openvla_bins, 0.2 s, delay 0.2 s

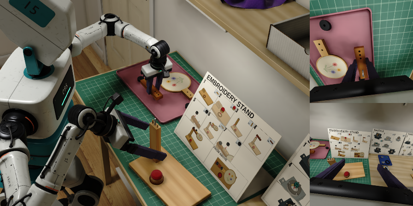R -7 114 1290, 71 30 63, 38 60 -70, 128. L -8 -62 1927, -12 60 79, -86 34 -39, 33. Base. Camera 1275, 0 -76 -65

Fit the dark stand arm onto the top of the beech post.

128 128 128 128 128 128 255 128 128 128 128 128 128 0 128 128 128
